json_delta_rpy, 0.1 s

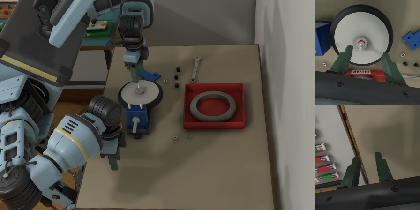R 359 -340 167, 0 0 -100, 1 100 0, 30. L 375 94 157, 0 0 -100, 18 98 0, 56. Base. Camera 679 -1379 1322, -12 74 -66, 99 9 -9

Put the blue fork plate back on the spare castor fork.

{"left": {"position": {"x": -2.4, "y": 22.1, "z": 2.6}, "rotation": {"roll": 0.0, "pitch": 0.0, "yaw": -2.8}}}
